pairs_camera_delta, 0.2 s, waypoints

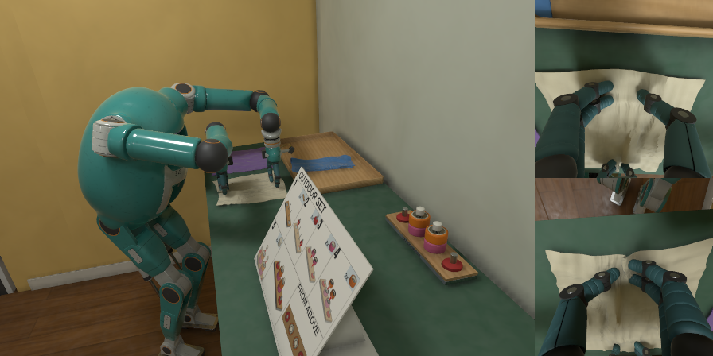R -163 46 1438, 8 89 45, -18 -43 88, 11, tips 0 -14 144, 12 13 145, -12 14 146. L 31 11 1461, 8 90 43, 19 41 -89, 32, tips 0 27 146, 12 -23 146, -12 -22 147. Base. Camera 667, -9 -90 -43

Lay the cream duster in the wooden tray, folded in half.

R: position x=+0 y=+1 z=+0 grip=+4 thumb thumb_x=+0 thumb_y=-2 thumb_z=+1 index index_x=+0 index_y=+2 index_z=+1 middle middle_x=+0 middle_y=+1 middle_z=+0 | L: position x=-1 y=-1 z=+1 grip=+8 thumb thumb_x=+0 thumb_y=+4 thumb_z=-1 index index_x=+0 index_y=-7 index_z=+0 middle middle_x=+0 middle_y=-7 middle_z=+0 | base forward=+0 left=+0 turn_left=+0.0
